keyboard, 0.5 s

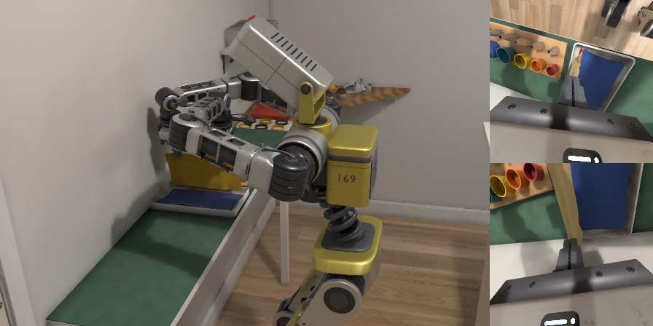R -253 708 1718, 4 97 26, -28 26 -92, 2. L -86 708 1670, 7 97 24, -28 25 -93, 2. Base. Camera 856, -2 40 92, 100 4 0

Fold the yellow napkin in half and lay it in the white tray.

R> a2 f20 s8 i2 l1 z2 L> a3 f20 s8 i2 l1 z2
